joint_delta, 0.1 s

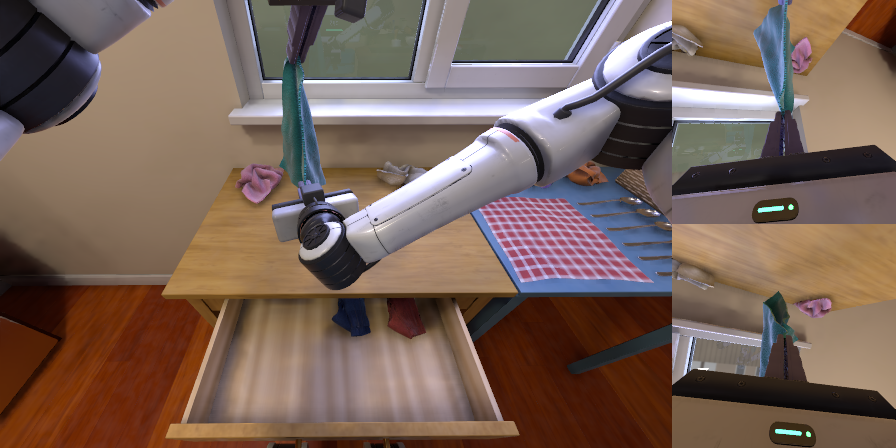R joints 108 5 -119 114 -158 79 -64, 553 64 997, 92 24 -31, -26 96 -5, 3. L joints 113 0 -76 60 52 -107 74, 636 67 1217, 67 35 -66, -46 89 1, 4. Torso joints 319. Base. Head 0 45. Camera 151 0 1290, 71 0 -71, 0 -100 0

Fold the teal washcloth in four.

R527530501555521504484497 L497518507529508497497496 B500500500
